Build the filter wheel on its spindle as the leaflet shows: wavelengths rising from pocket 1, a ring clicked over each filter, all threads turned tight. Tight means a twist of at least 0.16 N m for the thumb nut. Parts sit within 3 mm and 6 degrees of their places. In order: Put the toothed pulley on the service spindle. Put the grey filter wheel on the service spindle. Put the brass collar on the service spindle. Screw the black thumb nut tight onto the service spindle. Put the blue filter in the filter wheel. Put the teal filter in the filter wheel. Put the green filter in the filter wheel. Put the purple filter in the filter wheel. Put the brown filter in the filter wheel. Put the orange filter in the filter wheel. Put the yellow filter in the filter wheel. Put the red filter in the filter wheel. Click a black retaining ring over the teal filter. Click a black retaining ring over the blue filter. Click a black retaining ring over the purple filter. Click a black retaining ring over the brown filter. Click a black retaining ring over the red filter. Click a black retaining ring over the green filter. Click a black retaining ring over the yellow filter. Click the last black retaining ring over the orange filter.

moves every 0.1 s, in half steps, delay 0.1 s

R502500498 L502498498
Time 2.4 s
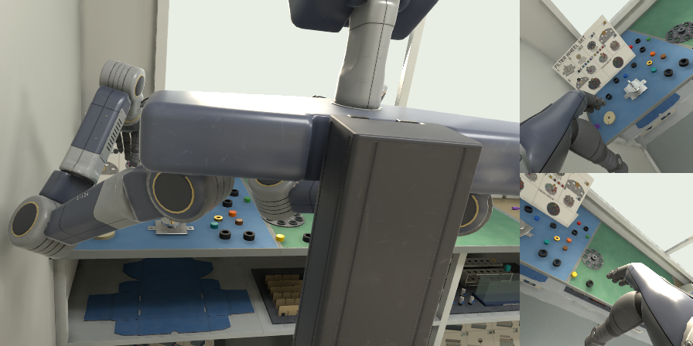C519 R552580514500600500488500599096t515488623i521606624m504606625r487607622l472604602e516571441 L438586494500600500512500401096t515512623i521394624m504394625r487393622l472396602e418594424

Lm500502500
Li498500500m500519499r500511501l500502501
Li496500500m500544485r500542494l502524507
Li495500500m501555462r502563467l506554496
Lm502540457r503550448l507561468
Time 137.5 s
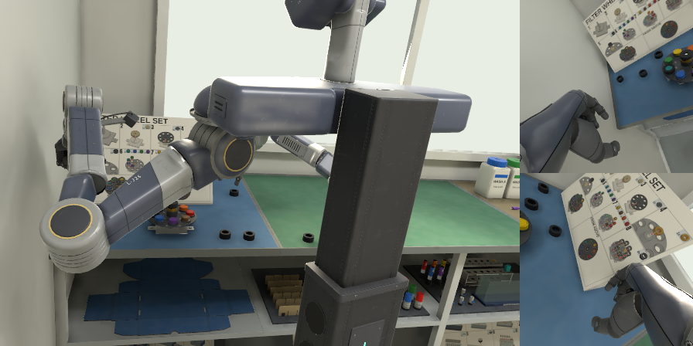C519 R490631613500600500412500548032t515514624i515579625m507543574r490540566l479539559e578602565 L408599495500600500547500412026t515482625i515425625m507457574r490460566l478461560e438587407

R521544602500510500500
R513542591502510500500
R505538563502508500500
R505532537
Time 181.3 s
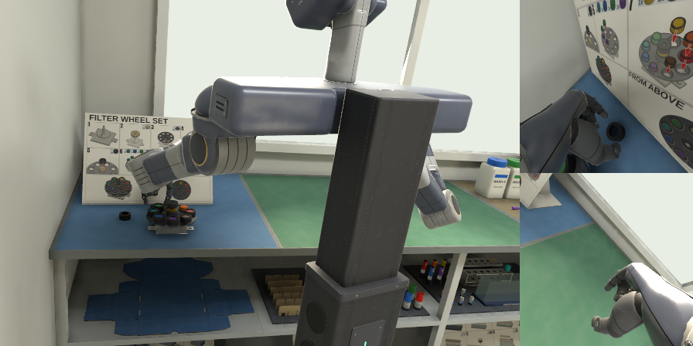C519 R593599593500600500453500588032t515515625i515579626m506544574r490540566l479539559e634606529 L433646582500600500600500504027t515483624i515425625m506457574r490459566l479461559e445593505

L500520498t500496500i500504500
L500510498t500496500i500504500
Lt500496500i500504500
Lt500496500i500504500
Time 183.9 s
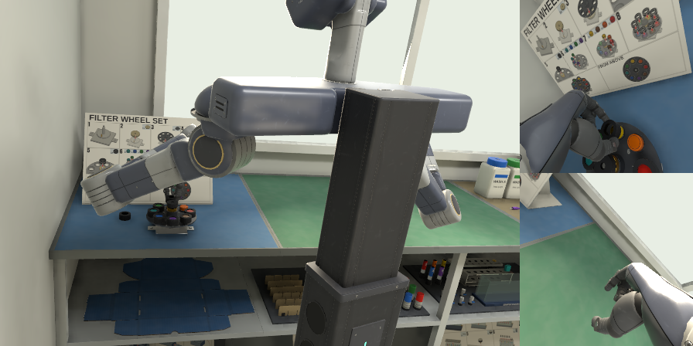C519 R593599593500600500453500588032t515515625i515579626m506544574r490540566l479539559e634606529 L447633566500600500568500427017t516475624i515433625m507455562r490457556l478458551e428596478

L500516498
L500516498t504463485i505535484l501500500
L500512498m500500499r500500499
L498508498t506463485
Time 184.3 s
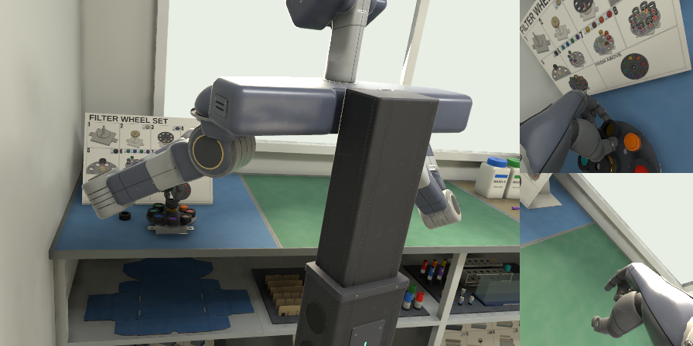C519 R593599593500600500453500588032t515515625i515579626m506544574r490540566l479539559e634606529 L448637566500600500568499427015t514474624i516433625m507455563r490457557l478458552e429598477

L498506498
L500504498
hold
hold
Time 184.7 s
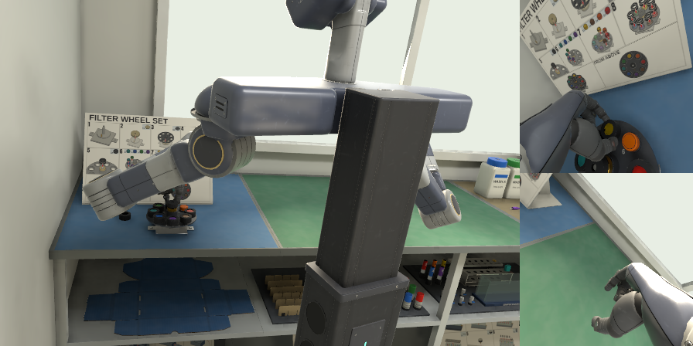C519 R593599593500600500453500588032t515515625i515579626m506544574r490540566l479539559e634606529 L447638566500600500568500427015t515474624i516433625m507455563r490457556l478458551e429599477

L500506498
L500512498
L501518496
L499524496500500500500
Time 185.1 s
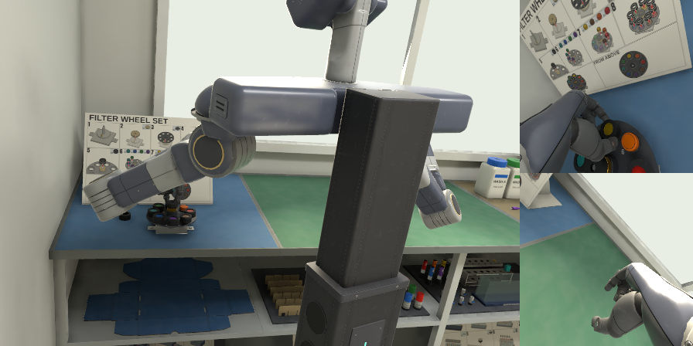C519 R593599593500600500453500588032t515515625i515579626m506544574r490540566l479539559e634606529 L447638566500600501568500427015t515474624i515433625m507455563r490457556l478458551e429599477

L498526498
L498526498
Le500502498
L498522498
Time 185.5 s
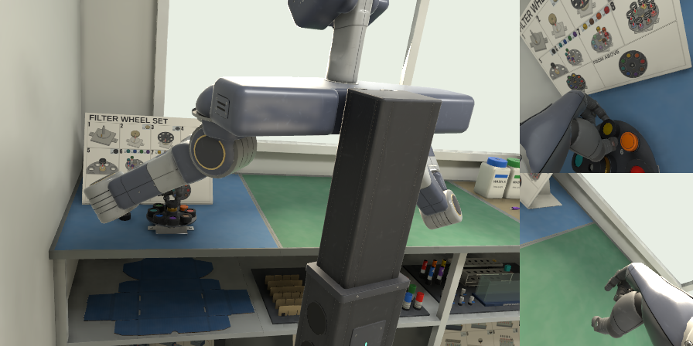C519 R593599593500600500453500588032t515515625i515579626m506544574r490540566l479539559e633606529 L447639566500600501568501427015t514474624i515434625m507455563r490457556l478458551e429599476

L498514498
L499502496
L499496496
L500492498
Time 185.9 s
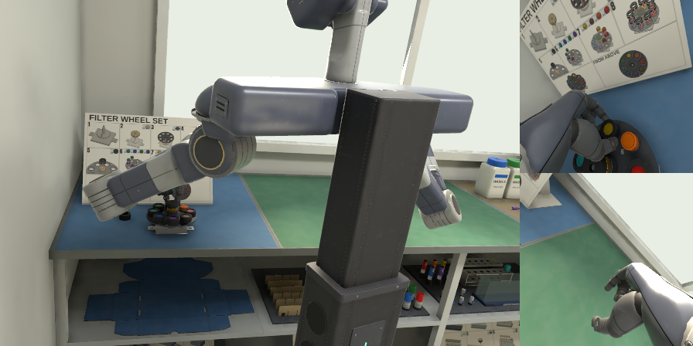C519 R593600593500600500453500588032t515515625i515579626m506544574r490540566l479539559e634606529 L447638566500600500568500427015t515474624i515434625m507455563r490457556l478458551e429599477

hold
hold
hold
hold
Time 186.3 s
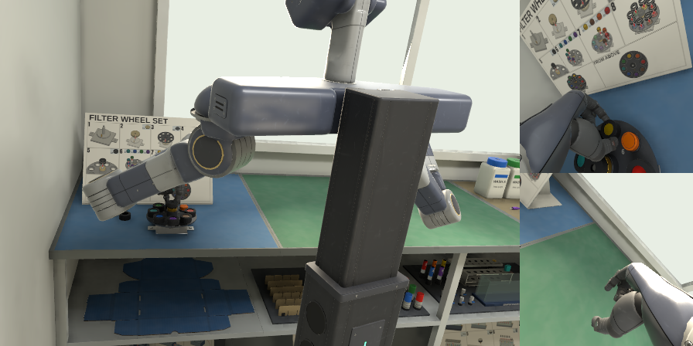C519 R593599593500600500453500588032t515515625i515579626m506544574r490540566l479539559e634606529 L447638566500600500568500427016t515475624i515433625m507455563r490457556l478458551e429599477

Lt503471490i504527490
Lt501490498i501510498
L501496496500502500500t500501500i500499500
L501498496t501502500i501498500
Lt501503500i501497500
L498494498t500504500i500497500
L498476498t500510500i500489500m500501505r500500503l500501501
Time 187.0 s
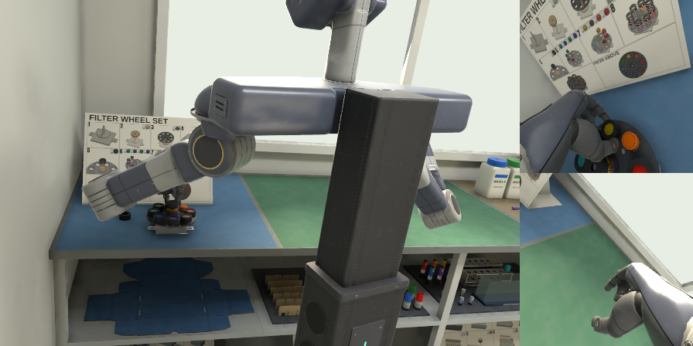C519 R593599593500600500453500588032t515515625i515579626m506544574r490540566l479539559e634606529 L448638566500600500568500426021t515478625i516430625m507455563r490457556l478458551e429598477

L494458497t500508500i500491500m500502507r500501504l501502505
L472446496500504500500t500505500i500495500m500501508r500502507l500501504e480470497
L447444492500512500500t500501500m500500506l500501503e471466475
L415460487500516500500m499500504r500500503l500500502e472474455
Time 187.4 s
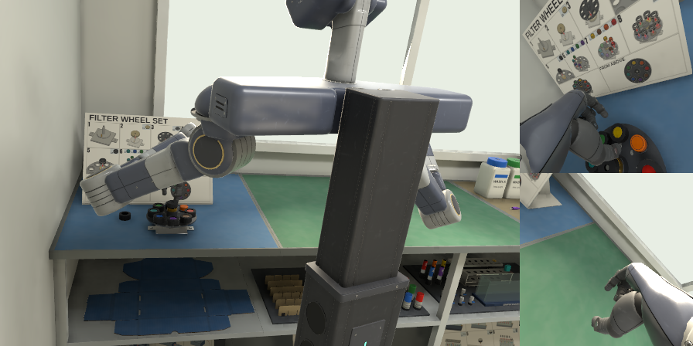C519 R593599593500600500453500588032t515515625i515579626m506544574r490540566l479539559e634606529 L443628566500600500566500425032t515486625i515421625m507457570r490459562l478460555e425593475

L395484486500518500500m499500503r500500502e478484446
L391514486500518500500r500500502l500500502e486496443
L401540487500518498500m500500501e495508451
L429564491500518500500r500501501l500500502e505520464
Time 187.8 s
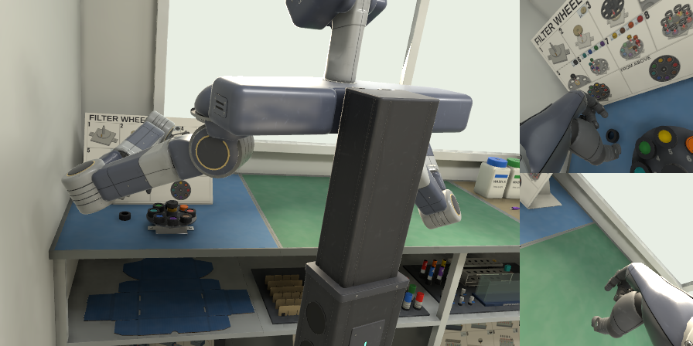C519 R593599593500600500453500588032t515515625i515579626m506544574r490540566l479539559e633606528 L422627563500600500555500417032t515486625i515421625m506457574r490459565l478460558e422592464

L458574494502516500500r500501501e510526477
L484564496502510500500
L494546497502506502500l501501501
L500524498
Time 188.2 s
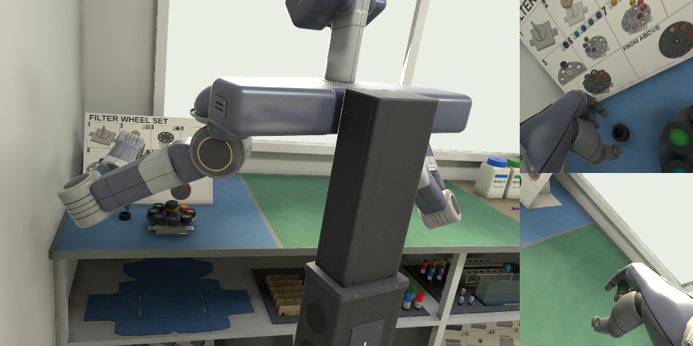C519 R593599593500600500453500588032t515515625i515579626m506544574r490540566l479539559e634606529 L413642563501600500546500411032t515486625i515421625m506457574r490460566l478460559e424597460

L502506498500500500500
L502498498
L500498498
L500502498t500496500i500504500
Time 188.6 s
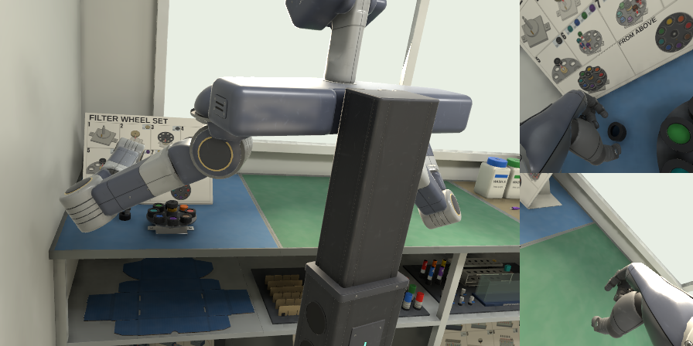C519 R593599593500600500453500588032t515515625i515579626m506544574r490540566l479539559e634606529 L413643563500600500546500411032t515486625i515421625m506457574r490460566l479461560e424597460

L500512498t500495500i500505500
L502522498t500495500i500505500
L502522498t500495500i500505500
L500518498t500495500i500505500
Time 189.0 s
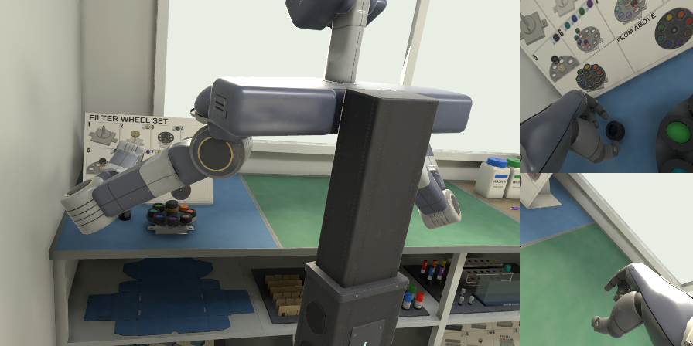C519 R593599593500600500453500588032t515515625i515579626m506544574r490540566l479539559e634606529 L414647563500600500546500411025t515481625i515426625m506457574r490460566l479461560e425599460

L500510498t500496500i500505500
Lt500495500i500505500
Lt500495500i500505500
Lt500499499i500502499
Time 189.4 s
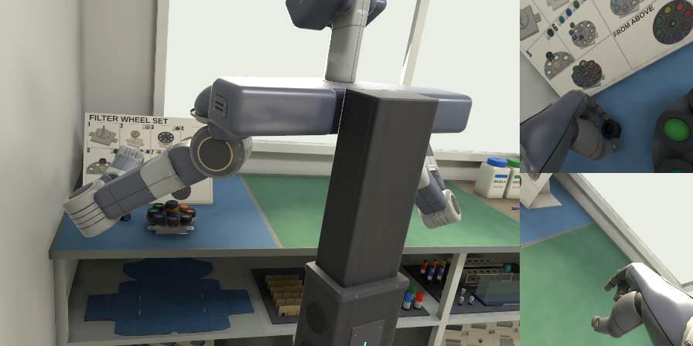C519 R593599593500600500453500588032t515515625i515579626m506544574r490540566l479539559e634606529 L413649563500600500546500411018t515477625i515431626m506457574r490460566l479461560e426600460

Lt500494498i500507498m500500499r500499499l500500499
L500496498t501488497i501512497m500500497r500500497l500500497
L500480498t501485497i502514497l501500497
L500458498500502500500m500500497r500500497e487476504
L506436499500512500500m500500497r500500497l501499497e479464503
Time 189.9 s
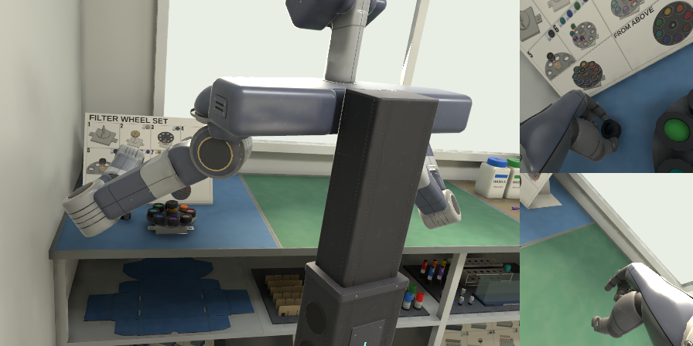C519 R593599593500600500453500588032t515515625i515579626m506544574r490540566l479539559e634606529 L414646563500600500546500411016t515475624i516432625m506457571r490460563l479461557e424597460

L518422499500520500500i501514496m500500497r500500497
L544418501500526500500m500500497r500500497l500500498
L568424502500530500500m500500497r500500497l500500498
L593448502500532500500e492478515
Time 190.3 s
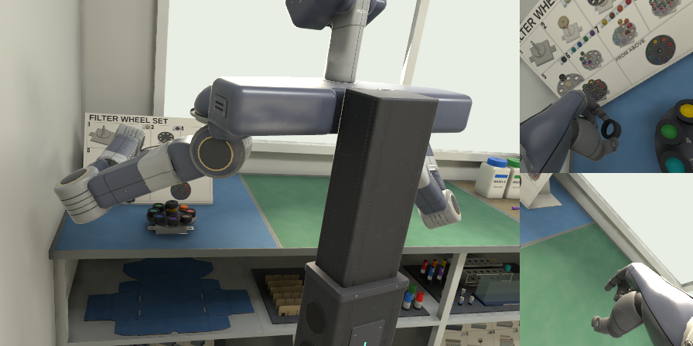C519 R593599593500600500453500588032t515515625i515579626m506544574r490540566l479539559e634606529 L420630563500600500531500405016t515475624i515433625m506457568r490460560l479460554e421591461

L605474502500532500500m500500497r500499498l500499498e497488520
L611492503500532500500e503500523
L609504504500530498500e508508528
L597516502498526498500m500499498r499499499l500499499e510512528
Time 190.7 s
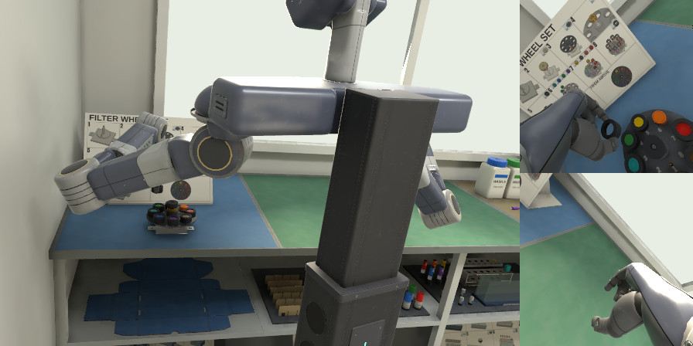C519 R593599593500600500453500588032t515515625i515579626m506544574r490540566l479539559e634606529 L443625564500600500507500400016t515475624i515433625m506457564r491459558l479460552e421590465

L577526501500522500500e511514522
L547532499500516500500
L520532499500510498500m500499500r500499499
L504522499
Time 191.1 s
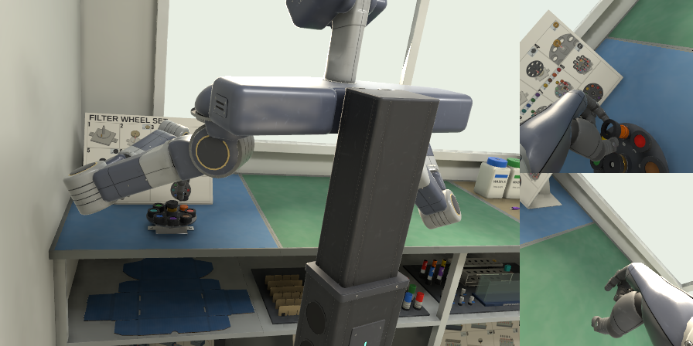C519 R593599593500600500453500588032t515515625i515579626m506544574r490540566l479539559e634606529 L457631565500600500493500400016t515475624i515433625m506455563r490459557l478459551e423593468

hold
hold
hold
hold
hold
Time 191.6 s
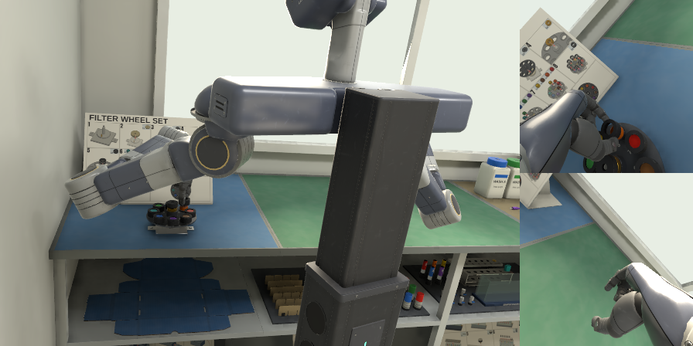C519 R593599593500600500453500588032t515515625i515579626m506544574r490540566l479539559e634606528 L457633565500600500492500400017t515475624i515433625m506455563r490458556l478459551e423594468

L499508496t502476493i504523492m500500501r500499500
L499516494t503465486i506534485
L501518496t504463485i507535484
L500516498t504463485i506536484m500500499
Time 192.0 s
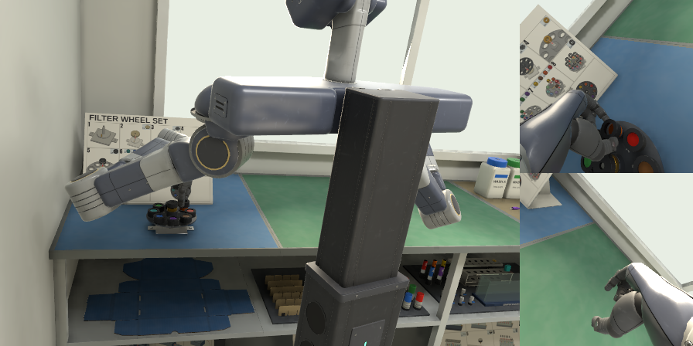C519 R593599593500600500453500588032t515515625i515579626m506544574r490540566l479539559e634606529 L457635564500600500492500400015t514474624i516433625m506455564r490457556l478459551e424595467

L500512498i506536483
L500508498
L500506498
hold
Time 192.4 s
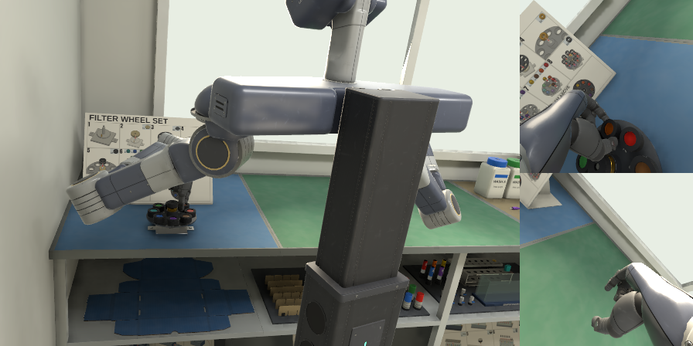C519 R593599593500600500453500588032t515515625i515579626m506544574r490540566l479539559e634606529 L457638564500600500492500400015t514474624i515433625m506455563r490457556l478459551e425596466

hold
hold
L500506498
L500512498
L501516496
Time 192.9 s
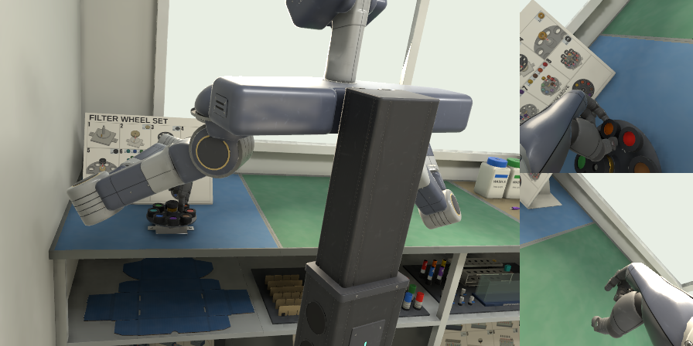C519 R593599593500600500453500588032t515515625i515579626m506544574r490540566l479539559e634606529 L457638565500600500492500400015t514474624i515433625m506455563r490457556l478459551e425597466

L499522496
L498526498
L498526498
L499526496
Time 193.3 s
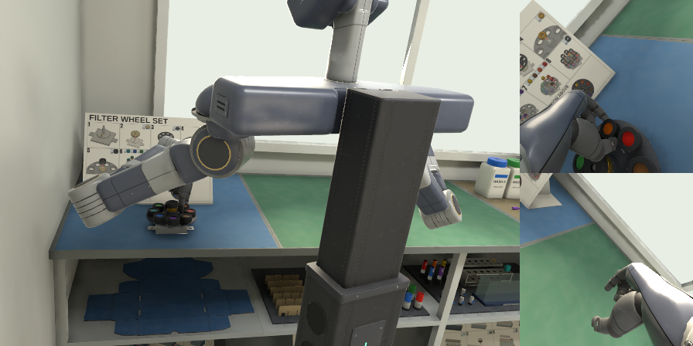C519 R593599593500600500453500588032t515515625i515579626m506544574r490540566l479539559e633606529 L457639565500600501492501400015t514474624i515434625m506455563r490457556l478459551e425597466

L499524496
L499514496
L499504496
L499496496e494490501
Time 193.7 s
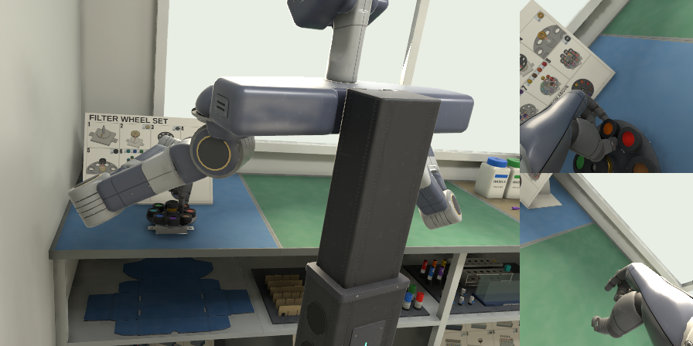C519 R593600593500600500453500588032t515515625i515579626m506544574r490540566l479539559e633606529 L457639565500600500492500400015t514474624i515433625m506455563r490457556l478459551e425597466

L499492496
hold
L501494496
hold
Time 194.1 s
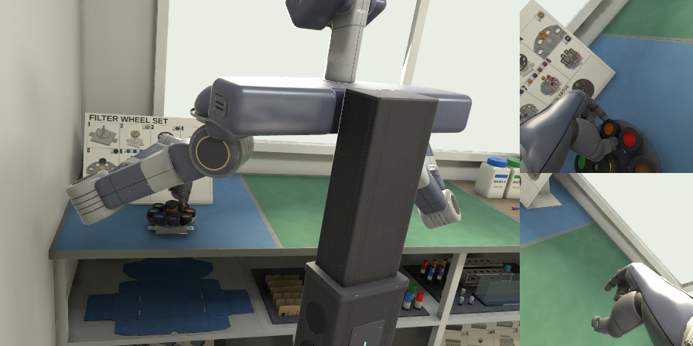C519 R593599594500600500453500588032t515515625i515579626m506544574r490540566l479539559e634606529 L457638565501600500492500400015t514474624i515433625m506455563r490457556l478459551e424596466

hold
Lt503471490i505527490
L501496496500502500500t501490498i501510498
Lt500501500i499499500
L500498498500502502500t499502500i496498500
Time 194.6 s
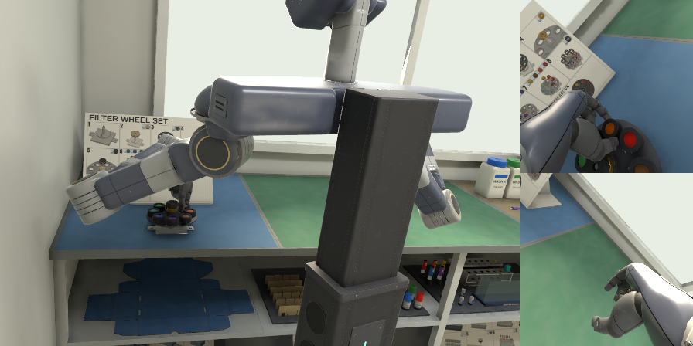C519 R593599593500600500453500588032t515515625i515579626m506544574r490540566l479539559e634606529 L457638564501600500491500400017t515475625i517433626m506455563r490457556l478459551e424596466

Lt500503500i499497500
L498494498t500504499i499497499
L498476498t500511500i499489500m500501505r500501502l500501501
L499458494500498500500t500508500i500490500m500502507r500502506l500502505
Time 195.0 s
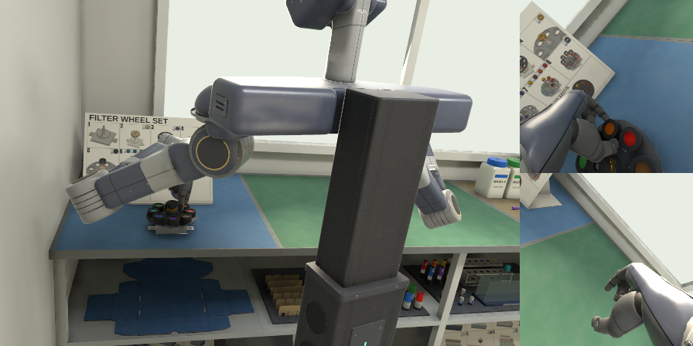C519 R593599593500600500453500588032t515515625i515579626m506544574r490540566l479539559e634606529 L457637564500600500491500400022t515479624i515428625m506455563r490457556l478459551e424595467

L493438481500496500500t499507500i500495500m500502507r500502506l500501504
L483428463500494500500t500502500m500500506r500501502l500501503
L467434434500494500500t499501500m500500505r500500502l500500502e480474444
L455450410500494500500t500499500r500500502e485482413
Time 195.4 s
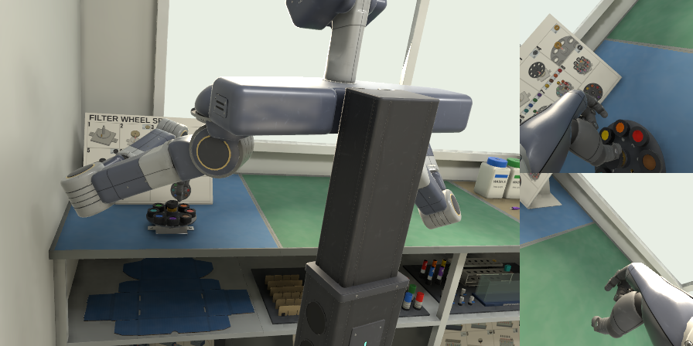C519 R593599593500600500453500588032t515515625i515579626m506544574r490540566l479539559e634606529 L455623559499600500494500400033t515487624i515421625m506457572r490460562l478461556e420590461

L449466397500494500500l501500502e498494394
L449476395498494498500r500500502e511500390
L449482395498494498500r500500502l500500502e523504388
L449486395498494500500r500500502l500500502e533506388
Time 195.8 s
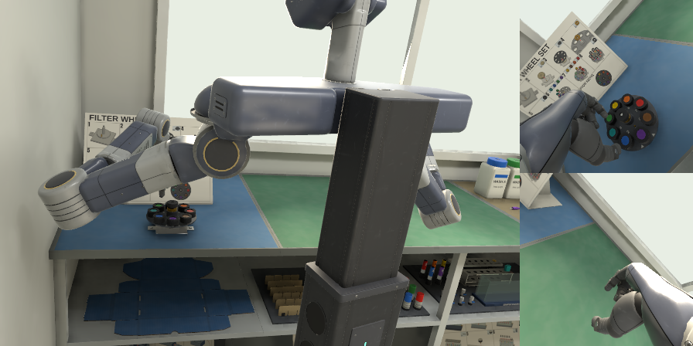C519 R593599593500600500453500588032t515515625i515579626m506544574r490540566l479539559e634606528 L444616537500600501499501400032t515486624i515421625m506457574r490460564l479461558e423590437

L454490404500494500500e539504401
L460492417500496500500
L469494437498496500500
L481496455
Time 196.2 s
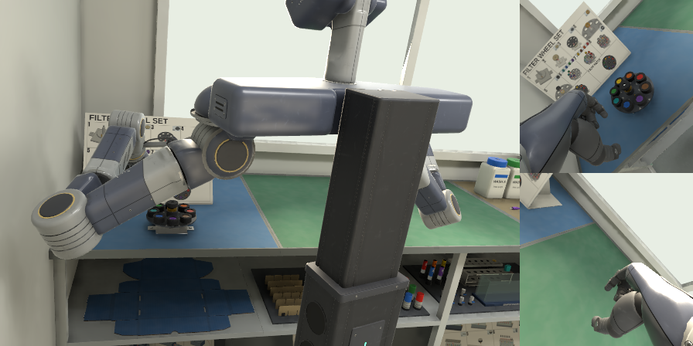C519 R593599593500600500453500588032t515515625i515579626m506544574r490540566l479539559e634606529 L435614520500600501502501400032t515486624i515421625m506457574r490460566l478461560e429591421

L489498476
hold
hold
hold
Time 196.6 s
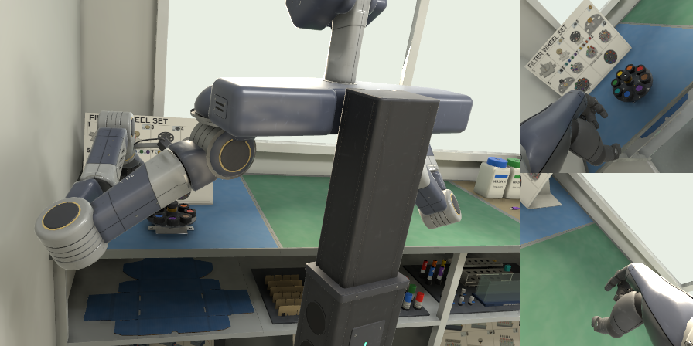C519 R593599593500600500453500588032t515515625i515579626m506544574r490540566l479539559e634606529 L432614514500600500503500400032t515486624i515421625m506457574r490460566l478461560e433591416

hold
hold
hold
hold
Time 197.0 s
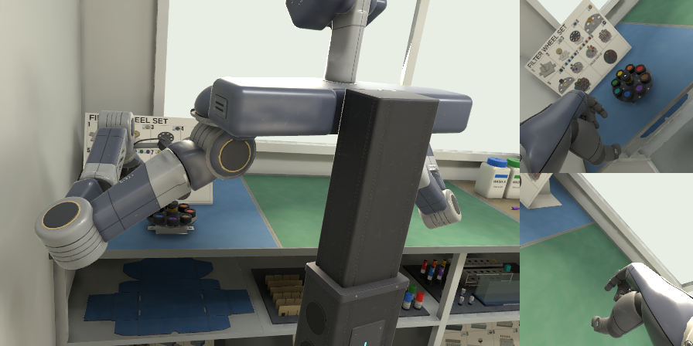C519 R593599593500600500453500588032t515515625i515579626m506544574r490540566l479539559e634606529 L432614514500600500503500400032t515486624i515421625m506457574r490460566l478461560e433591416

hold
hold
hold
hold
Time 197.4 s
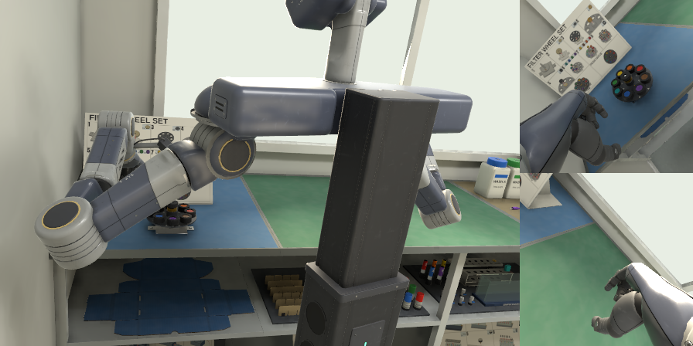C519 R593599593500600500453500588032t515515625i515579626m506544574r490540566l479539559e634606529 L432614514500600500503500400032t515486624i515421625m506457574r490460566l478461560e433591416

done
